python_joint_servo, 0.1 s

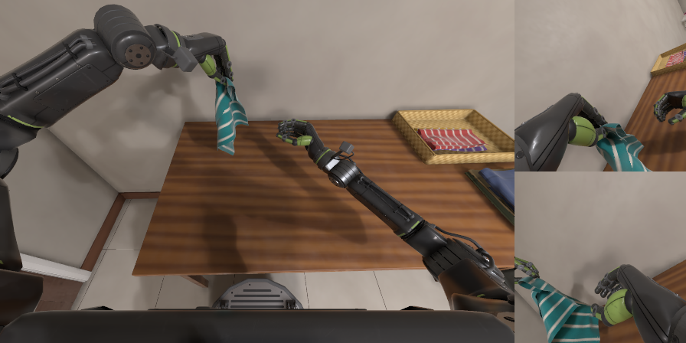R joints 29 40 -44 98 25 6 102, 557 -76 974, 23 97 0, 95 -23 23, 19, tips 15 30 124, 21 64 125, 4 64 125, -13 64 122, -27 66 109. L joints 91 45 -71 103 70 -48 26, 574 77 1129, 36 -29 -88, -69 55 -47, 0, tips 14 -39 125, 21 -51 126, 3 -49 126, -12 -47 122, -28 -48 110. Torso joints 392. Base. Head 0 52. Camera 98 0 1354, 62 0 -79, 0 -100 0
right.servo_j([0.506, 0.696, -0.770, 1.707, 0.436, 0.100, 1.779])
right.gripper.move(0.019)
right.move_thumb(0.015, 0.030, 0.124)
right.move_index(0.021, 0.064, 0.125)
right.move_middle(0.004, 0.064, 0.125)
right.move_ring(-0.013, 0.064, 0.122)
right.move_little(-0.027, 0.066, 0.109)
left.servo_j([1.584, 0.789, -1.248, 1.801, 1.221, -0.832, 0.461])
left.gripper.move(0.000)
left.move_thumb(0.014, -0.039, 0.125)
left.move_index(0.021, -0.051, 0.126)
left.move_middle(0.003, -0.049, 0.126)
left.move_ring(-0.012, -0.047, 0.122)
left.move_little(-0.028, -0.048, 0.110)
torso.move(0.392)
base.move(0.000, 0.000, 0.000)
head.move(0.000, 0.906)

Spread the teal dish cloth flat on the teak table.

right.move_little(-0.028, 0.066, 0.109)
left.servo_j([1.584, 0.786, -1.248, 1.800, 1.218, -0.832, 0.463])
left.move_thumb(0.017, -0.060, 0.117)
left.move_index(0.020, -0.039, 0.121)
left.move_middle(0.004, -0.042, 0.123)
left.move_ring(-0.012, -0.048, 0.122)
head.move(0.002, 0.905)
